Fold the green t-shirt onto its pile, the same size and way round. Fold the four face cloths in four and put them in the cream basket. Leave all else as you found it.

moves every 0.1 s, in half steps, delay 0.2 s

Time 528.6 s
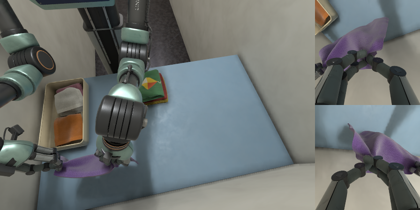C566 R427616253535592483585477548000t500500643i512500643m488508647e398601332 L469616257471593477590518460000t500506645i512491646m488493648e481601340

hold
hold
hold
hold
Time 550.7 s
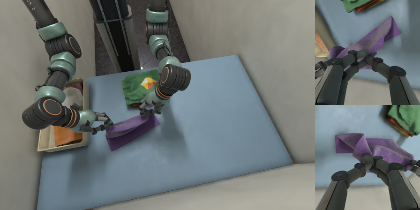C566 R450646291542590510567462564000t500500643i512500643m488508647e409613361 L491646305458590487590539481000t500506645i512491646m488493648e500618388

R501470498496504495500 L501470494493500501500
R499470497496502495500 L501470494495500502500
R498472495495502497500 L501472494495500502500
R501472494495502497500 L501474494493500501500
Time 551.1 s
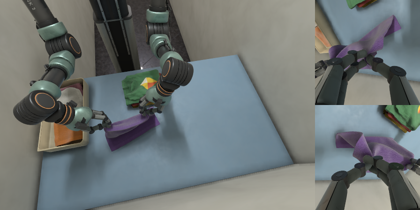C566 R451640290545589505567462564000t500500643i512500643m488508647e409613361 L491640304458589483590539480000t500506645i512491646m488493648e501617387

R500474496496502495500 L501474494493500501500
R500474496496502495500 L501472494495500502500
R500474496495502497500 L500472491496500500500
R501472494496504500500 L501474489495500497500
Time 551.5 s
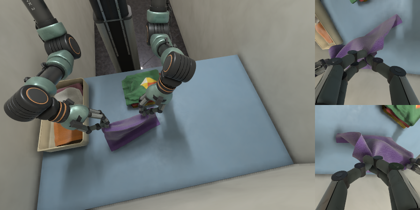C566 R451634288547588502567463564000t500500643i512500643m488508647e409613360 L492634302457588478590538478000t500506645i512491646m488493648e502617385

R502472492496504503500 L502474488494502494500
R501472489496504503500 L502472488494502494500
R502472488496504500500 L501470485496500495500
R500472487496504500500 L501470482496500495500
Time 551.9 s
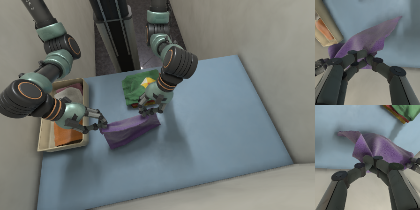C566 R451629286547588498569465564000t500500643i512500643m488508647e410612359 L492629299459588476590536476000t500506645i512491646m488493648e501615382

R501472485495504502500 L502472480496502495500
R501472485 L503474481495502497500
R503476486497504501500 L504476480495500497500
R504478484496504503500 L504478480494500494500
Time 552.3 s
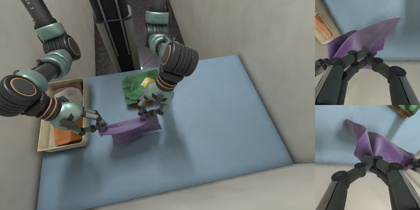C566 R451623283547588493571467563000t500500643i512500643m488508647e411610356 L493623295462588473591532474000t500506645i512491646m488493648e500613378

R504480484495504502500 L503480479494502494500
R504484484 L503484479496502495500
R502488483496504500500 L503488481495500497500
R502490483495504502500 L503490481495500497500
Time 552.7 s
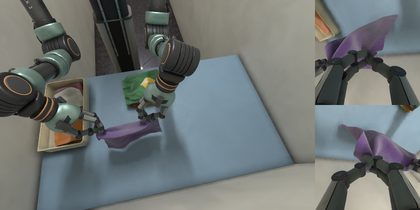C566 R452619279545589490573470562000t500500643i512500643m488508647e413607353 L494619290464588470592528473000t500506645i512491646m488493648e500610373

R503494486496504503500 L503494481496502495500
R503496486497502505500 L503496481498502495500
R503496486497502505500 L503498481498500495500
R504496484497502505500 L503496481498500495500
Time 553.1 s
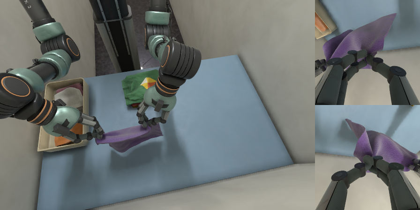C566 R453617275544589486575472560000t500500643i512500643m488508647e414606351 L494617285467588467593524471000t500506645i512491646m488493648e501608370

R502498483498502504500 L503496481500500496500
R502496483497504505500 L503496481501502494500
R503498486497504505500 L502496480501502494500
R503496486497502505500 L501496482498500495500
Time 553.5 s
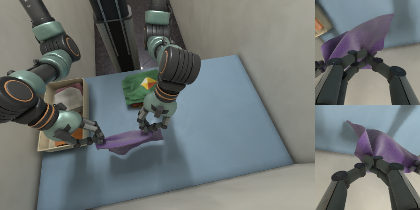C566 R454617271541590484576476560000t500500643i512500643m488508647e415603349 L495617281470590468593521471000t500506645i512491646m488493648e500606367

R504496484497502505500 L503496481498500495500
R504496484 L503498481500500496500
R504498484498502504500 L503498481500500496500
R502498483497504505500 L503498481498502495500
